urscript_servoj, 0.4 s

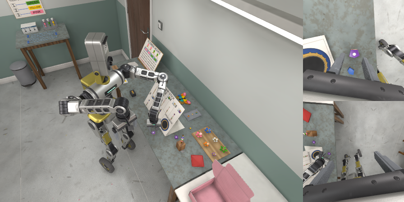R joints 143 29 -127 71 -46 100 -140, 470 -222 466, 0 0 -100, -17 -99 0, 110. L joints 86 29 -113 99 -98 66 22, 415 106 45, 0 0 -100, -78 -63 0, 48. Torso joints 468. Base. Camera 913 -583 1296, -41 55 -73, 80 60 0
servoj([2.5024, 0.5042, -2.2232, 1.2359, -0.8038, 1.7478, -2.4389]) # right
rq_move(0) # right
servoj([1.4952, 0.5052, -1.9732, 1.7277, -1.7151, 1.1505, 0.3769]) # left
rq_move(144) # left
set_torso([0.468])
set_base([0.000, 0.000, 0.0000])

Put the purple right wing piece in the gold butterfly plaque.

servoj([1.4481, 0.4831, -1.9900, 1.6968, -1.7552, 1.1170, 0.3898]) # left
rq_move(155) # left
set_base([0.000, 0.000, 0.0002])
